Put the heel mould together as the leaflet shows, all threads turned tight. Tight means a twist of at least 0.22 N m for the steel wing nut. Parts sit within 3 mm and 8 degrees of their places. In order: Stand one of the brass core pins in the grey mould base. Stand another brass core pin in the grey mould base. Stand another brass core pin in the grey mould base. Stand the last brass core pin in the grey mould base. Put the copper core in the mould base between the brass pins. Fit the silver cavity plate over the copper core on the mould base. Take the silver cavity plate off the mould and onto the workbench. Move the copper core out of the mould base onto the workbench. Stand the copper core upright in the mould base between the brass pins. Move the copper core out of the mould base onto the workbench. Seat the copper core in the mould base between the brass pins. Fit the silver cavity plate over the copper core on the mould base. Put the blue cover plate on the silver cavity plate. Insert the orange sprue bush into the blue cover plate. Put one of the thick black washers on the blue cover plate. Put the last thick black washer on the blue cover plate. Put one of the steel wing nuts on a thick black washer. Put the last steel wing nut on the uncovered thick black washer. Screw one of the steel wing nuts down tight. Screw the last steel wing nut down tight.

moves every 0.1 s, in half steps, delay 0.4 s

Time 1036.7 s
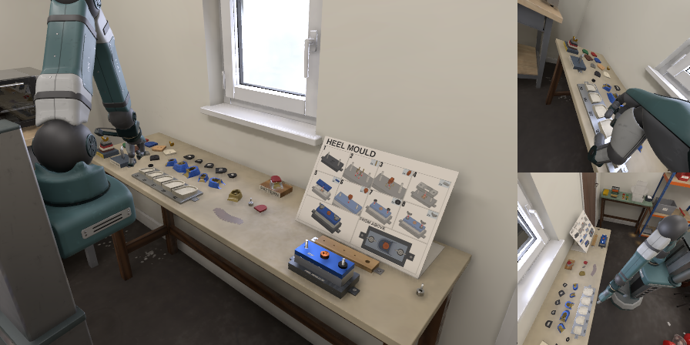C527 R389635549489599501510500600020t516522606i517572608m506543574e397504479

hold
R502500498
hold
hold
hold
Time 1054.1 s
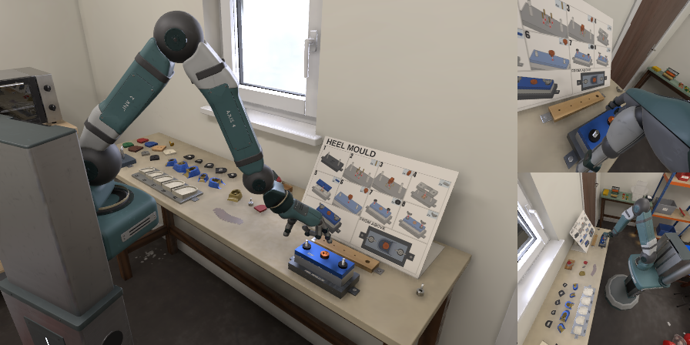C527 R530651453509596526595500468071t515488623i515606624m506543574e459522444

R586488447504516496500t500512500i500489500
R587494445504514496500t500511500i500488500
R589498446504514496500t500509500i500494500
R587508445504514496500t500507500i500494500
R584520447504512496500t500502499i500494499
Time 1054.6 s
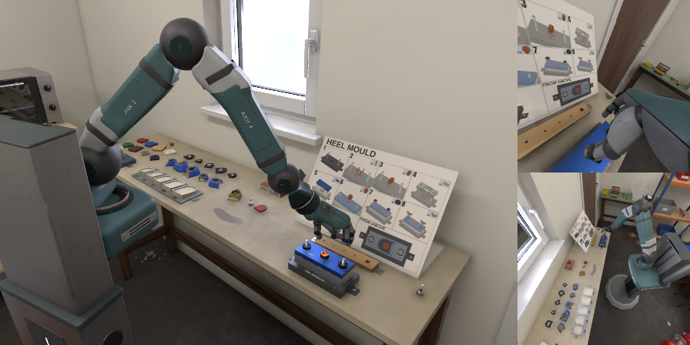C527 R549647443513595529590500457037t516510625i515581626m506543574e463526440

R580536451504512496500t500502500i500498500
R576550454504510496500t500504499i500495499
R569560455503510494500t500502500i500501500
R563562459503508494500
R550554467502508496500
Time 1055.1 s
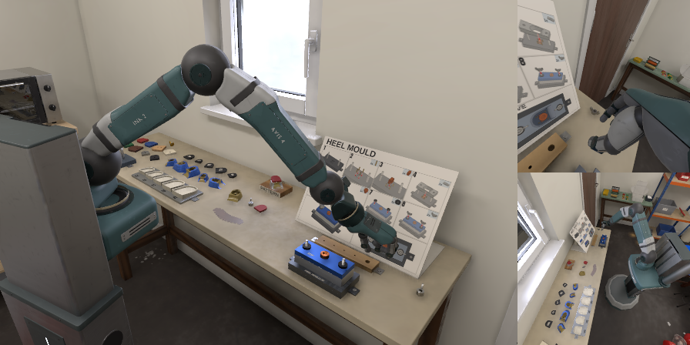C527 R573648429519593531584501446018t515523624i515569626m506543574e474539434

R535540476
R517520488500502498500
R505506494
hold
hold
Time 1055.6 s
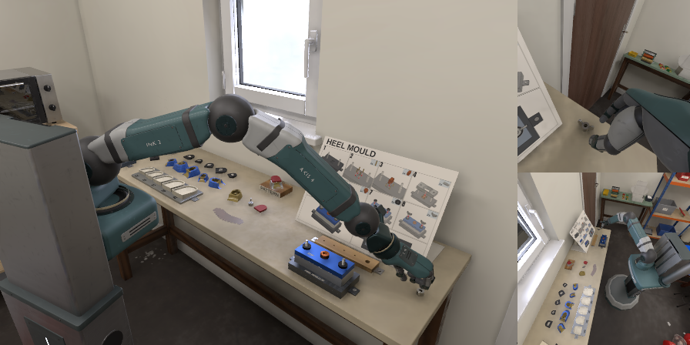C527 R591663419524592532579501439016t516525624i515569625m506543574e485562429

R510502515500498500500
R521506529500496500500
R521516527500496500500
R516524518
R507528511
